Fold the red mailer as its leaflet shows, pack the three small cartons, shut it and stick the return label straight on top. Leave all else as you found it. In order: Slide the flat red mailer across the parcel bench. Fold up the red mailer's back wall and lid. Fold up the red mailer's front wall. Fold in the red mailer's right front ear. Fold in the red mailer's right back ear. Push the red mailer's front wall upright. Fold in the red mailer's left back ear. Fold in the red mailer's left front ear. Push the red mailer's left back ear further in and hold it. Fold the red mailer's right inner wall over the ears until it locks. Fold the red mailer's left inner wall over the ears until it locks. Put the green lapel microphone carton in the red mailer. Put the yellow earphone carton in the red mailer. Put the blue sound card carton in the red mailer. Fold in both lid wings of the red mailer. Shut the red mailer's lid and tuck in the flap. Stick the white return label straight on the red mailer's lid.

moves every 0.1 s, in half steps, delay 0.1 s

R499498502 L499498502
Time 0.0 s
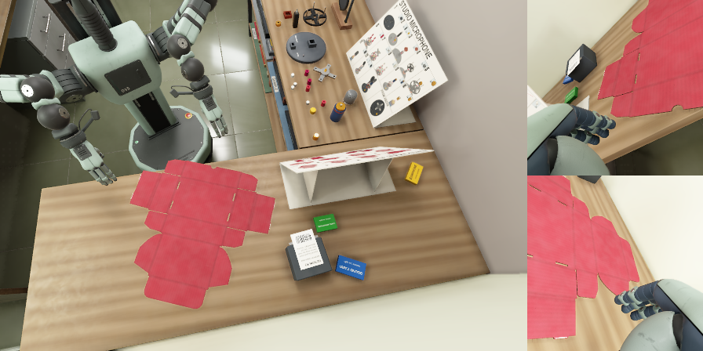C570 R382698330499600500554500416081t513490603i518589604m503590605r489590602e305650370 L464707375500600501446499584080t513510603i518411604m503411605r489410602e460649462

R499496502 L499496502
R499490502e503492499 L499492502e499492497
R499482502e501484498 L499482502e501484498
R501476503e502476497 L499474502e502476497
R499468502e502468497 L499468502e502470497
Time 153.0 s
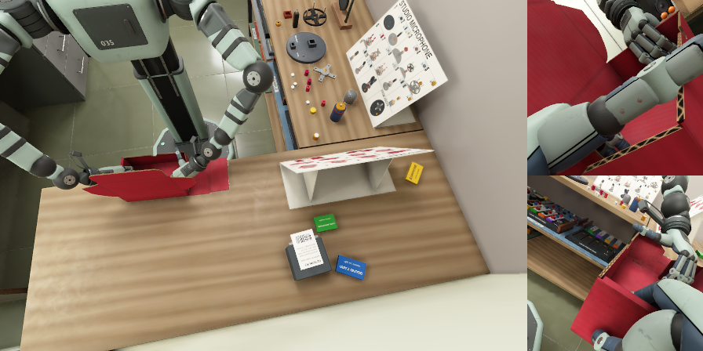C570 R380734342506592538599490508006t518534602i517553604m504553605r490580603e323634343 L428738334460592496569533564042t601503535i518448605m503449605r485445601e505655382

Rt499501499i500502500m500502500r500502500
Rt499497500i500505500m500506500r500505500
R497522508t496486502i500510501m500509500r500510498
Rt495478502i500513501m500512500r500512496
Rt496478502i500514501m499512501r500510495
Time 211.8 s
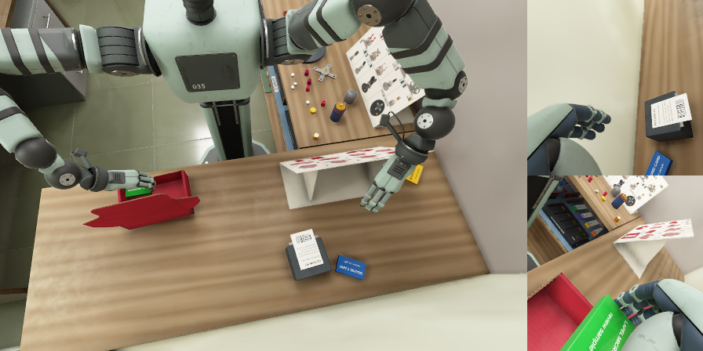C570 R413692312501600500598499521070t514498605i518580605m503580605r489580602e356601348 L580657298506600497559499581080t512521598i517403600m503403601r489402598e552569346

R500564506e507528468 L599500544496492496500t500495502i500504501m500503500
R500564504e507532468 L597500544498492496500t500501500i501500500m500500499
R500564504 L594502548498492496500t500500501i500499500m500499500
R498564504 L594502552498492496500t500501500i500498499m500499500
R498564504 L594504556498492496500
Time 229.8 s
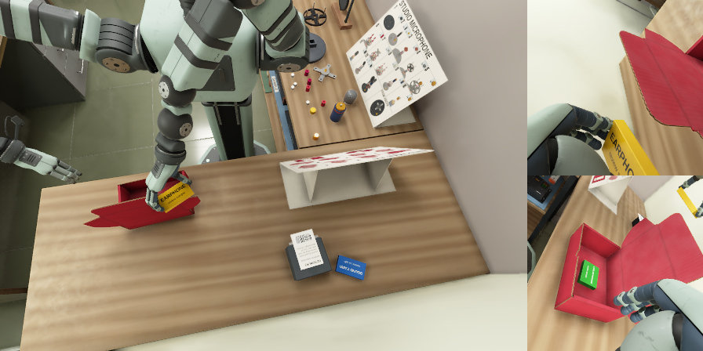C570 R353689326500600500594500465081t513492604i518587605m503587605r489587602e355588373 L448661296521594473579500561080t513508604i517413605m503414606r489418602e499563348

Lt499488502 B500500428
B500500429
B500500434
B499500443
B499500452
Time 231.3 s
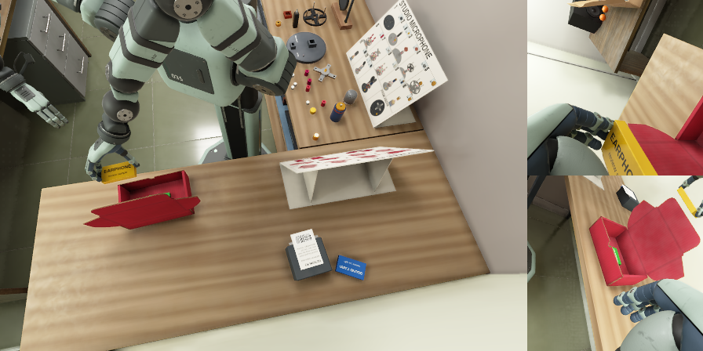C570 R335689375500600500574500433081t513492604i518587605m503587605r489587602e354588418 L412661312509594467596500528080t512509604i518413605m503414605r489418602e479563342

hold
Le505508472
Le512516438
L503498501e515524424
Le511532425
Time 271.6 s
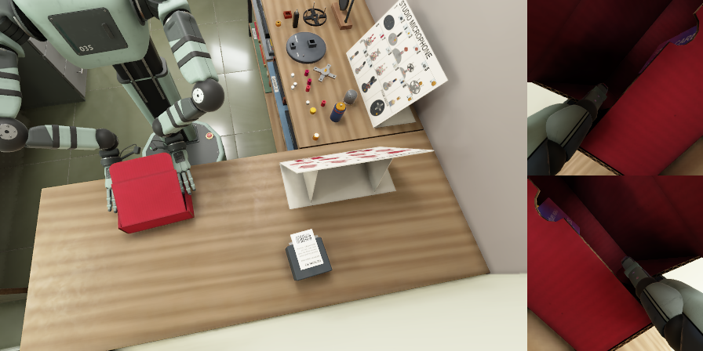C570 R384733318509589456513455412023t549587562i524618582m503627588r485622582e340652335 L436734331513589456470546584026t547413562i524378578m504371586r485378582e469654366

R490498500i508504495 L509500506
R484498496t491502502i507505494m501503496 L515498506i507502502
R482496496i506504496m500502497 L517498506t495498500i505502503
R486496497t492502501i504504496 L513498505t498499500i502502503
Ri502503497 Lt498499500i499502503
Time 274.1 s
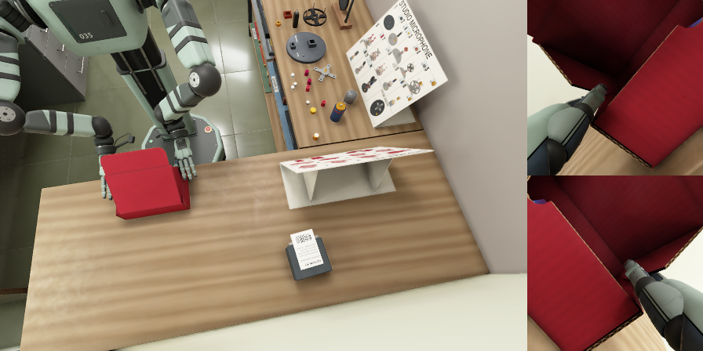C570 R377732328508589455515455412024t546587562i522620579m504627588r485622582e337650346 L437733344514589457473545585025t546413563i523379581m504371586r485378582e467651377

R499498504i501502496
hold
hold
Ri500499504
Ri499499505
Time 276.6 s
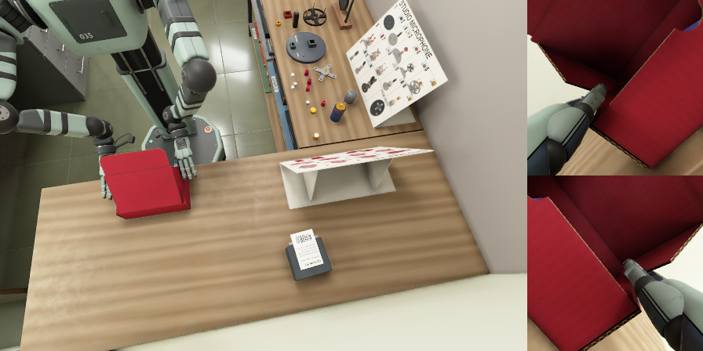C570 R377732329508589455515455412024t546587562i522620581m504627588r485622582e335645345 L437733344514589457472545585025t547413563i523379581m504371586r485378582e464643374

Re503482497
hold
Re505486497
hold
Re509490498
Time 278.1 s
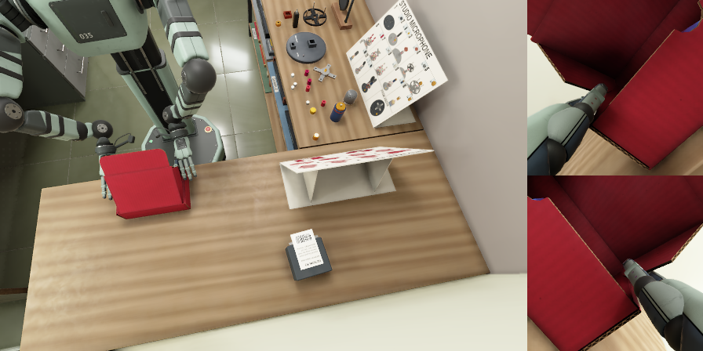C570 R377732329508589456516455412024t546587562i522620581m504627588r485622582e342645345 L437733344514589457472545585025t547413563i523379581m504371586r485378582e464643374

R453486532e568480508 L559480522500502500500
R433472523502496500500e571460504 L574466517508506502500
R425460497507490504500e543444500 L567452501518514502500
R433456478513482507500 L549446491524518502500
R451452472517476508500 L528444486527520500500e561400537
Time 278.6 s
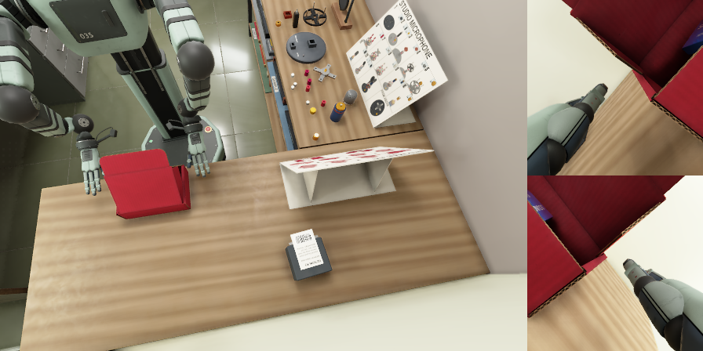C570 R363726331508591459521459412024t546587562i522620581m504627588r485622582e355637346 L452725346510593464478537590025t547413563i522379581m504371586r485378582e465628372

R467452474520474511500 L514446483528522502500e566406550
R476452478520474511500 L512448482530524503500
R478452480521474509500 L510448484530522503500
R476454478520472511500 L508446483529522501500
R479456477520472511500e498424518 L506442481531520501500
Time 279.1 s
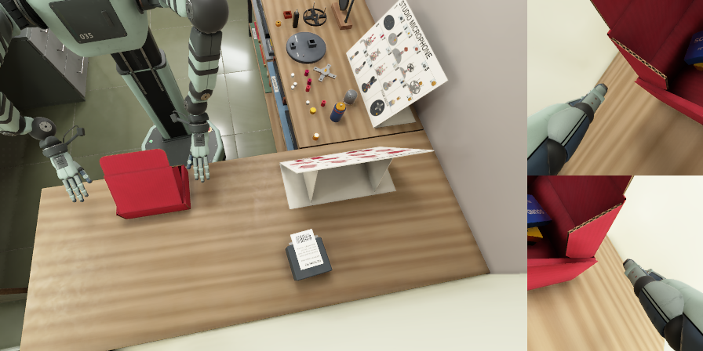C570 R355714324507597479546478414024t546587562i522620581m504627588r485622582e349612345 L456711342503599489497511599025t547413563i522379581m504371586r485378582e477602383

R481454475520472511500e495432519 L501434480532520503500
R481454477522474509500 L484424480530512503500
R481456477521474509500 L467416482525502500500
R485466484515480508500 L452410485521496499500
R493484496 L445414487518492500500
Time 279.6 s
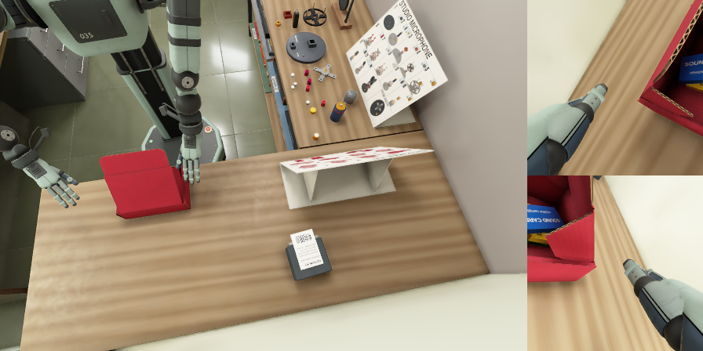C570 R350702317501600498568498426024t546587562i522620581m504627588r485622582e348595350 L452691336501599514507486599025t547413563i522379581m504371586r485378582e468581389

R498496501502498500500 L435428497516488500500
L421450512515488499500
L410474526510488500500
L405492536508488502500
L406502542506488501500
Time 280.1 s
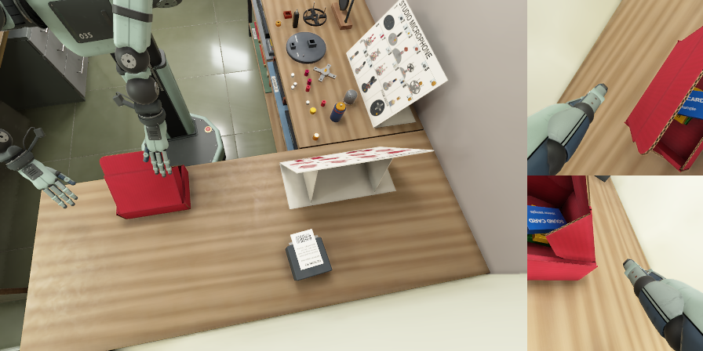C570 R349701317500600500569500428024t546587562i522620581m504627588r485622582e348594351 L431677339499596527497473596025t547413563i522379581m504371586r485378582e450570393

R501498502 L406506544506488499500
L406506542506488501500e451508491
L415506538506488501500e461510489
L449502525
L483500510
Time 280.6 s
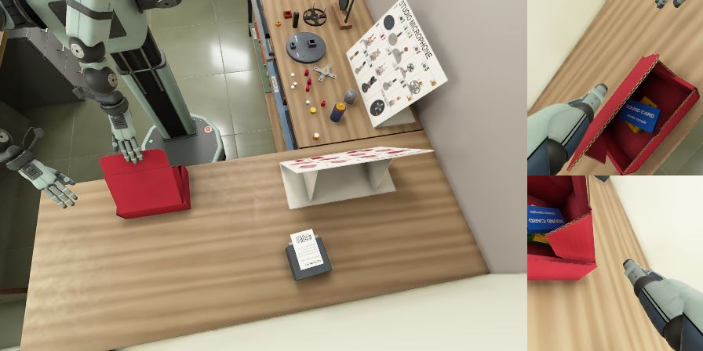C570 R349701317500600500569500428024t546587562i522620581m504628588r485622582e349594351 L407679349496595532487468594025t547413563i522379581m504371586r485378582e435570392

hold
Rm500501498
hold
Rm500502497
Rm500502497
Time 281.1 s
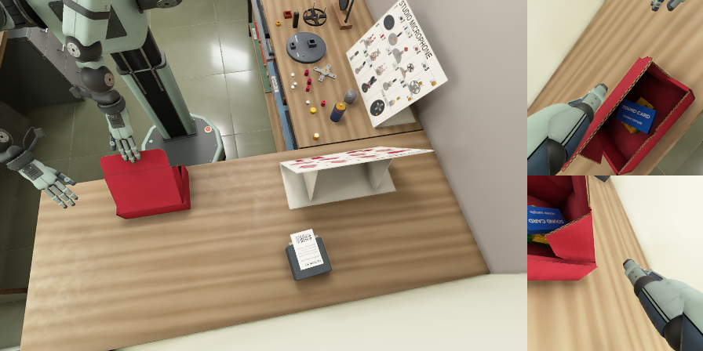C570 R349701317500600500569500428024t546587562i522620581m504627589r485622582e349594351 L406679349495595532487468594025t547413563i522379581m504371586r485378582e434570392

hold
hold
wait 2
L491520529504498501500
L481542557508498502500
L481556563514498503500
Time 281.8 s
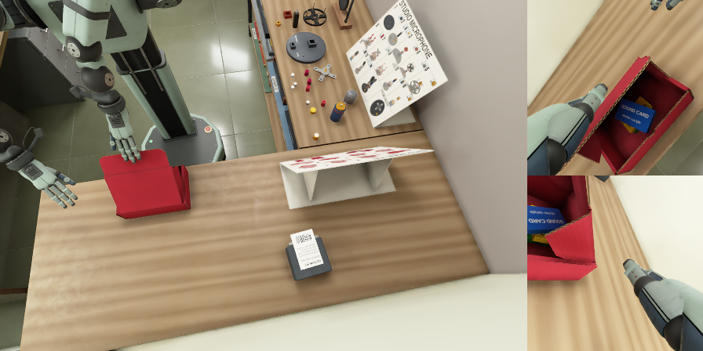C570 R349701317500600500569500428024t546587562i522620581m504626589r485622582e349594351 L405680351495594533486467593025t547413563i522379581m504371586r485378582e433570391

R506498501500498502500 L488562561522500503500
R531498491504490507500 L494568552526500504500
R560496479510482511500 L495576540526500504500
R576496475513478513500 L498582526526500504500m501502502
R571496477511480515500e534500512 L500578516523500505500m501502503e512580449
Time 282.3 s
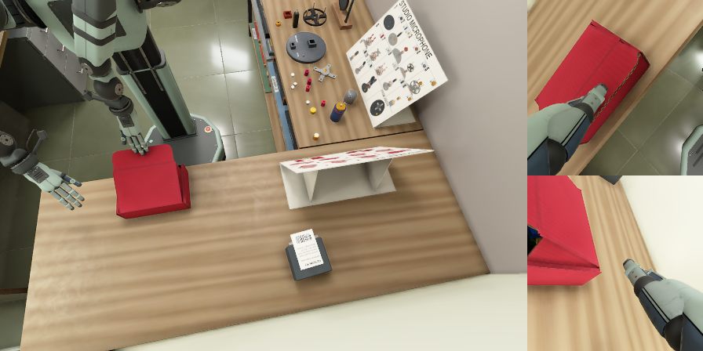C570 R355701315496600503574505433024t546587562i522620581m504626589r485622582e355594353 L401698366492586550486449585026t547413563i522379581m503370584r485378582e430581381

R544496488506486510500e511498507 L500550510516500504500e516556465
Lm501503503
L497500503m500503503
hold
hold
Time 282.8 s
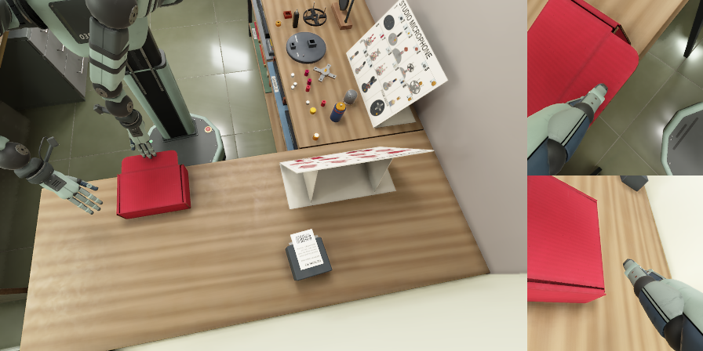C570 R365701311488599508580514442024t546587562i522620581m504626589r485622582e359593355 L401709368491580560488439579025t547413563i522379581m504372586r485378582e432592374

hold
R502500499 L504500501
L504500501
Lm499500500
Lm499499499
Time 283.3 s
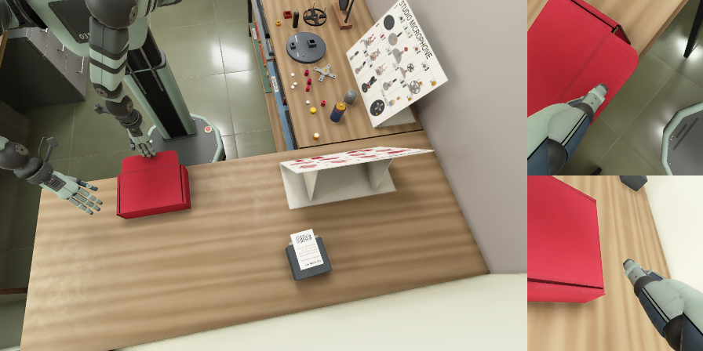C570 R365701311488599508580514442024t546587562i522620581m504627589r485622582e359593355 L402709368491580560488440579024t547413563i522379581m505373587r485378582e432592374

R501498502
Lm499499499
R518512502500502492500 Lm498499499
R547534501499504477500
R567552501497506469500
R572558500496506464500 Lm499499499
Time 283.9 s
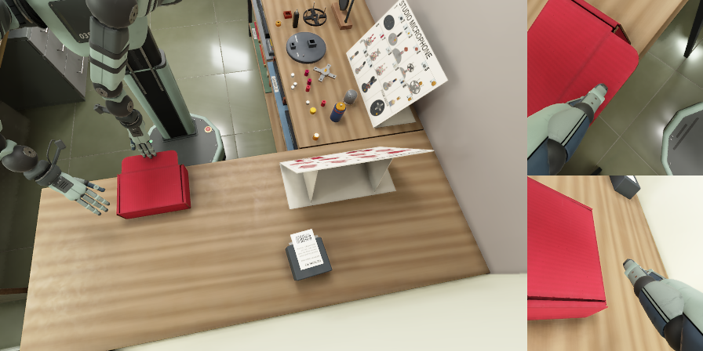C570 R372706311499600508580505440024t546587562i522620581m504627589r485622582e358597352 L402709368491580560488440579025t547413563i522379581m503371586r485378582e432592374

R571556502496506464500
R571554502496506464500 Lm500499499
R573556503496506464500 Lm500499499
R573556503496506464500 Lm500499499
R554556506490506471500 Lm500500499
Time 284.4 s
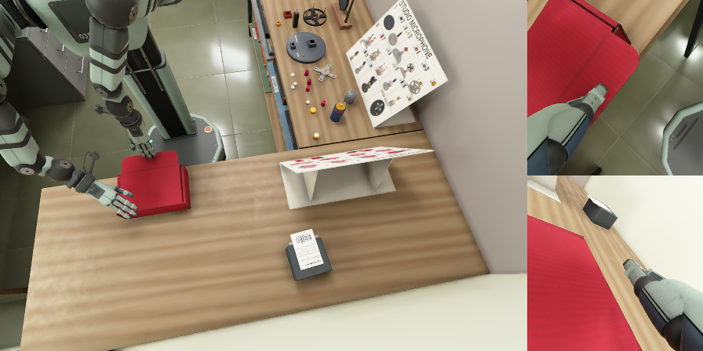C570 R393721311533594504573477436024t546587562i522620581m504627588r485622582e352618345 L402709368491580560488440579025t547413563i522379581m503370585r485378582e432592374

R524554512481502485500 Lm501501500
R505548514477500493500 Lm501500500
R499538512482500496500
R498526508490500500500
Ri500499501
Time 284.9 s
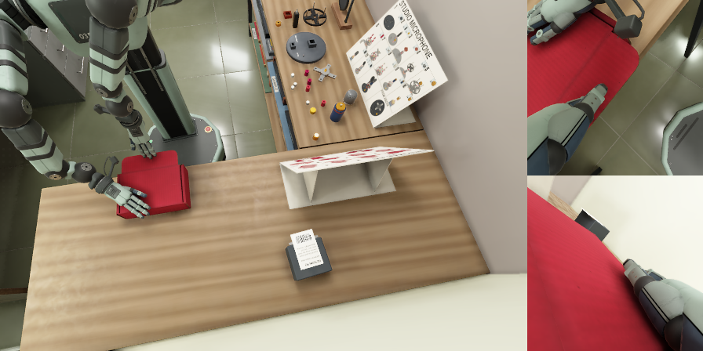C570 R398734312544589489568458440025t546587562i522621580m504629586r485623581e350640345 L402709368491580560487440579025t547413563i522379581m503370585r485378582e432592374

Ri500499501m500501499
Rt502499500i500499502 Lm500501501
Ri500500501r500499500
Ri500499502m500500499 L495502503
Rt502499500m500499500 L484506507e495514495
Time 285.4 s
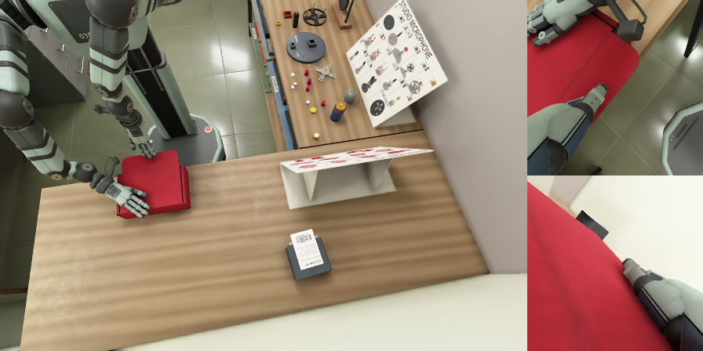C570 R398734312544589488568458440027t548586562i523622580m504630584r485623580e350640345 L402709368491580560487440579025t547413563i522379581m503371585r485378582e432592374

Rt502499500i500499501m500500499r500499501 L475510511500498500500e500524490
Rt498501501i500499501m500499499r499499500 L473512510m501501501e499526487
Rm500500499r499499500 L480520508m502501501
Ri500498502m500499499r499499499 L491530504
Rm500499499r500499500 L499536498m503502502e510542484
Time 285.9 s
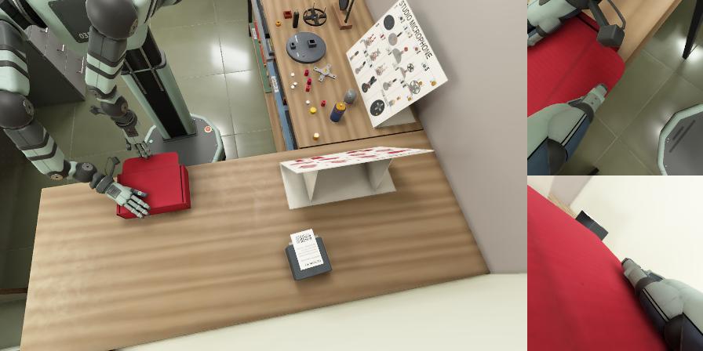C570 R398734312544589488568458440026t548587563i523621580m504629586r485622582e350640345 L396713370490580559486440579026t547413563i522379581m501369584r485378582e430597372

Ri500498502m500500497r500499499 L502536492501500502500m504503503e521548482
Ri500498502m500501496r500500498 L502536492
Rm500502495r500501497 L501534502m503503503
Rm500501500r500501498 L500534508e504536491
Rt500500499m500501501r500499502 L503532505e511542490
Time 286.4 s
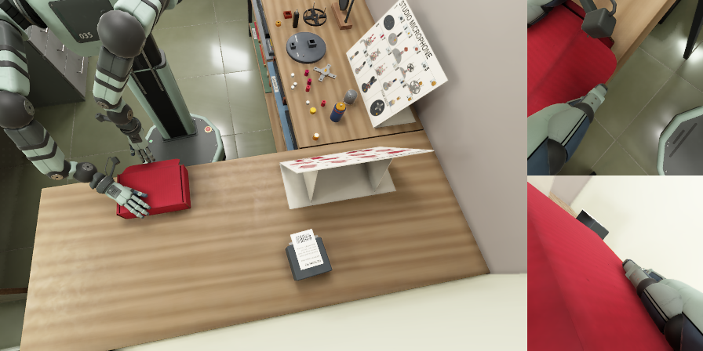C570 R398734312544589489568458440027t547587563i523622579m504631582r485622580e350641345 L396723370490580559487440579023t547413563i522379581m505374588r485379582e432609368

R499500506508500502500i499496504m500499503 L505520495m499500500e518534492
R498496510519500505500m500498502 L506502485e513510497
R499490512527500506500r500501500 L505484479m499498498e508490502
R499486514531498507500i500496505m500499501 L505470477m499497497
R496484516535498508500i501496505 L505462477m499495495
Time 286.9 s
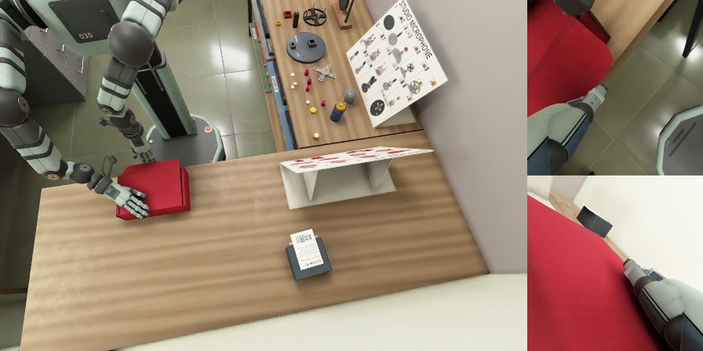C570 R398732313543590501568468434026t546587562i522622579m503629585r484623580e350636345 L396724367490579560487439578022t547413563i522379581m505377591r485380583e434612368

R496484518537500509500i501496506m501499502r502497503 L505456477i500500499
R498490516531500507500i501495506 L505462481m499494494r501497497
L503478486i500498498m499493493
R498504510507498504500m501497504r502498503 Li500499498m498493492
Rr501498502 Lm499492491r501498497
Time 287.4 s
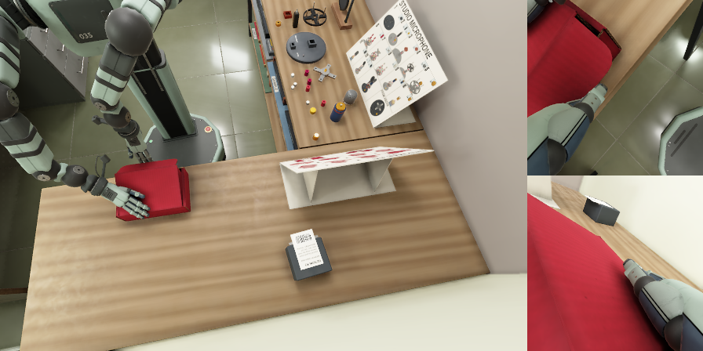C570 R398729315540590520569485429027t547587562i522622580m503631583r485622581e350629344 L397716364489579560487439578022t547413563i522380582m504375590r485378582e436605369

Rm501496504r501498503 Li500498498m499492490r501498497
R499506512m500495505r501497503 Lm499492490r500499498
Ri500494506m500496504 Lm500492490r500500499
Lr500501502
Lr500501502
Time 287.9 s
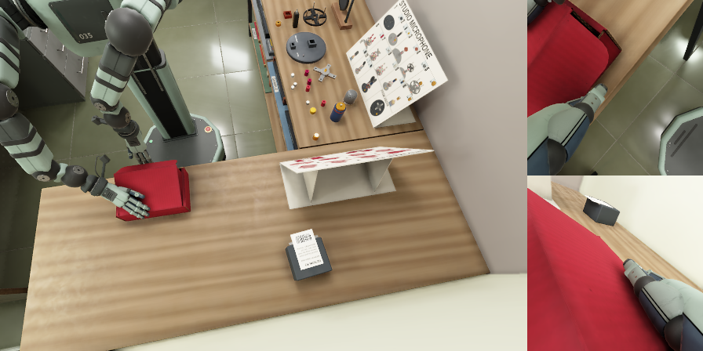C570 R398728315540590520569485429025t547587562i523621580m504629585r486621582e350629344 L397716364489579560487439578026t547413563i522379581m503369584r485377580e436605369

Ri500494507r501498503 Lm500497495
R499500512513498505500 L504484493
R499492514527498508500r500498503 L506466485m500497496
R499490514533498508500 L508462475
R499492514533498508500i500495506r500498502 L509470469m500497496
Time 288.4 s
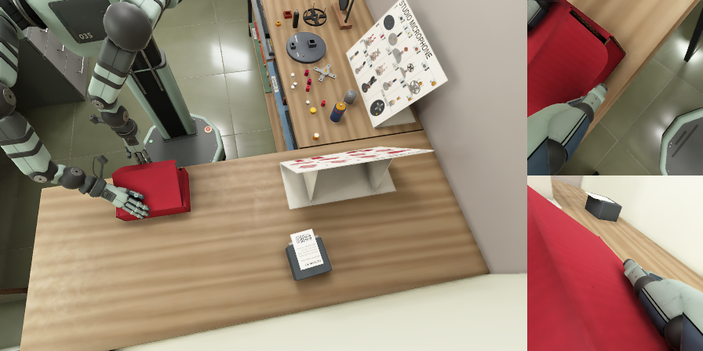C570 R398726316538587532569496428025t547587562i523621581m504629586r485623581e349627344 L397711361489579560487439578026t547413563i522379581m504369583r486378582e437601370

R499496514525496508500r500498502 L508480467m500496495
R499500514517496506500 L508488465
R499504514509498504500t502499500i500493507r500497503 L509494463
R499508514503498503500 L508498467m499498496
R499514514495498503500t502499501 L508498475m499497496
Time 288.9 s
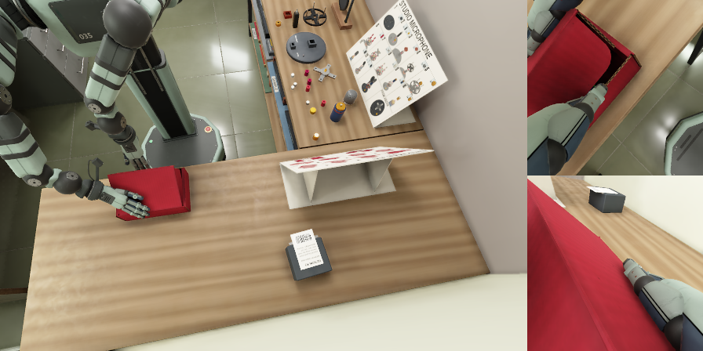C570 R398724316537584541569505428025t547587562i523621581m504628586r485621583e349626344 L398710354489579561487438578026t547413563i522379581m504370585r486378582e437601371

R499520514487498501500t502499501i500494505r500498502 L505498487m499497496
R499522514482498500500i500494506r500500501 L503498497m499496494
R499524512480498499500t498501500 L501498504i501500500m500496494
R499524512480498499500t498501500i500493506r499500500 L500498508i501499498m500494491
R498526510478498499500t497501500i500494506r500497503 L498496510m501495493
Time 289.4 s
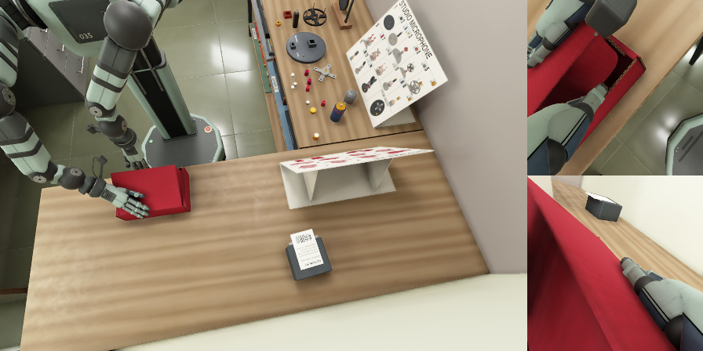C570 R398727315539588526569491429025t549586562i523620582m504627587r485622583e350627344 L399710353489579561487438578024t547413563i523379581m503373587r486378582e437602370

R498526510484498500500t497501500i500494505m500501499r500497503 L499494506i500499498
Rt497501500i500495504m500502498r500502498 Li500499498m501496495
Rt497501500i500497503 Li500499498
R498524516500500500500t497501500 Lm501495494
Ri500498503r500501498 Li500499498
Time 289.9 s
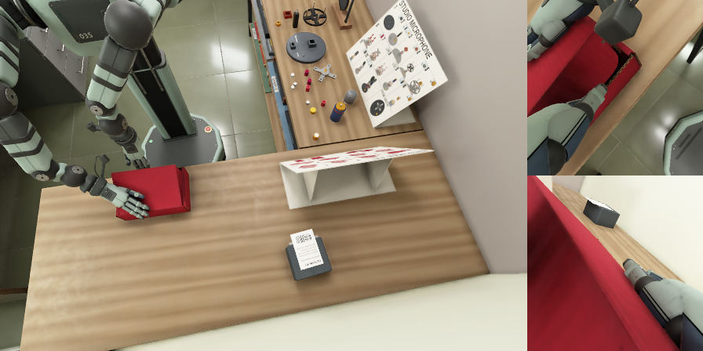C570 R398727314539590518570484430023t546587562i522617584m504629586r485621583e350628344 L399711355489578561487438577023t547413563i523381583m503374588r486378582e437602370

Ri500498502r500501498 Li500498497m502494493
R498518518508500502500t498501501i500499501r500500499
R497512520521500505500i501500500 L502492492m502493492
R498504518528500504500t498501501i501500500 L503490488
R499498514530500505500t499500500 L502490484
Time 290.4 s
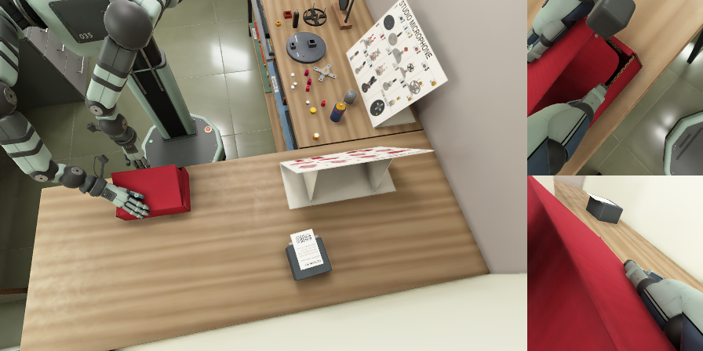C570 R398727315537589526570491429024t545588562i522621581m504629585r485622581e350627344 L399710354489578561487438577022t547413563i522381583m503374588r486378582e437602370

R499496512525500506500 L503490480m502493492
R498496510521500505500t496501500 L505492479
Rt495502500m499498502 L505496481m502494493
R500504510507498504500t501500500m499498503r500500501 L504498482m502495493
R500504510t501500500i499496505m499497503 L503498488
